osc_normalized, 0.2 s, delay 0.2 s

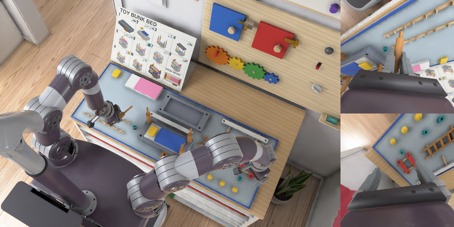R 366 -485 868, 0 0 -100, 50 87 0, 94. L 339 142 807, 28 -8 -96, 58 81 10, 19. Base. Camera -105 -379 2188, 38 21 -90, 47 -88 -1

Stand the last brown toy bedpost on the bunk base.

[0.000, 0.000, 0.000, 0.000, 0.000, 0.000, -1.00, 0.038, -0.177, 0.039, -0.271, -0.197, -0.182, 0.81, 0.000, 0.000, 0.000]
